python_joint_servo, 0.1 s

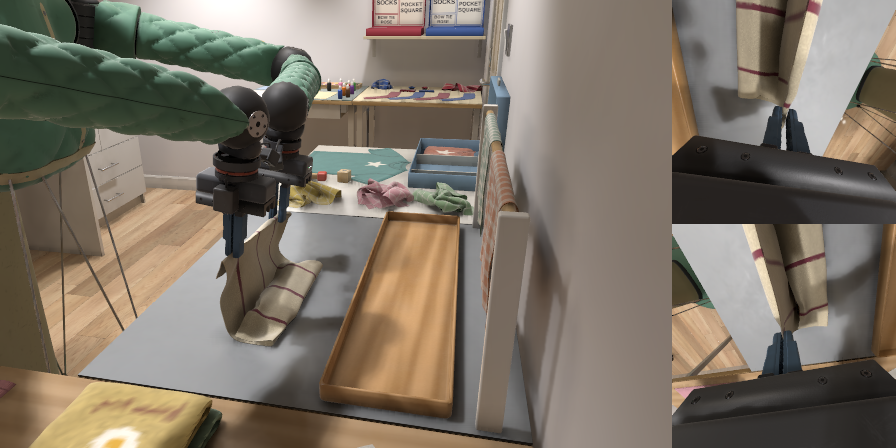R joints 101 61 -116 121 -89 76 -24, 623 -314 139, -11 1 -99, 98 -16 -11, 2. L joints 76 19 -89 104 -97 91 -14, 647 -111 119, -12 1 -99, -98 15 12, 8. Torso joints 715. Base. Camera 875 -1063 494, -11 92 -38, 99 12 -1
right.servo_j([1.760, 1.070, -2.032, 2.105, -1.546, 1.319, -0.414])
right.gripper.move(0.002)
left.servo_j([1.328, 0.333, -1.546, 1.815, -1.700, 1.587, -0.241])
left.gripper.move(0.008)
torso.move(0.715)
base.move(0.000, 0.000, 0.000)

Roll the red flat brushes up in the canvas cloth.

right.servo_j([1.748, 1.040, -2.017, 2.035, -1.493, 1.338, -0.466])
right.gripper.move(0.000)
left.servo_j([1.329, 0.318, -1.537, 1.750, -1.663, 1.600, -0.287])
left.gripper.move(0.004)
torso.move(0.716)
